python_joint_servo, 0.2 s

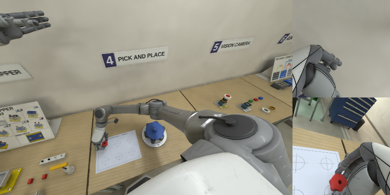R joints 50 15 -62 66 -91 74 94, 476 86 75, 0 0 -100, -67 74 0, 32, tips 15 26 134, 26 74 136, 7 74 135, -11 47 60. L joints 58 47 -20 109 76 -37 99, 695 79 713, -6 -99 9, -100 7 1, 104, tips 9 10 133, 25 -112 135, 7 -113 135, -11 -113 131. Torso joints 900. Camera 128 -38 761, 61 -35 -71, -49 -87 0
right.servo_j([0.869, 0.269, -1.087, 1.145, -1.582, 1.300, 1.643])
right.gripper.move(0.032)
right.move_thumb(0.015, 0.026, 0.134)
right.move_index(0.026, 0.074, 0.136)
right.move_middle(0.007, 0.074, 0.135)
right.move_ring(-0.011, 0.047, 0.060)
left.servo_j([1.006, 0.821, -0.344, 1.909, 1.327, -0.647, 1.732])
left.gripper.move(0.104)
left.move_thumb(0.009, 0.010, 0.133)
left.move_index(0.025, -0.112, 0.135)
left.move_middle(0.007, -0.113, 0.135)
left.move_ring(-0.011, -0.113, 0.131)
torso.move(0.900)

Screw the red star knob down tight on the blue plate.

right.servo_j([0.875, 0.328, -1.103, 1.197, -1.546, 1.388, 1.528])
right.gripper.move(0.017)
right.move_thumb(0.016, 0.054, 0.125)
right.move_index(0.024, 0.059, 0.132)
right.move_middle(0.006, 0.061, 0.130)
right.move_ring(-0.011, 0.046, 0.060)
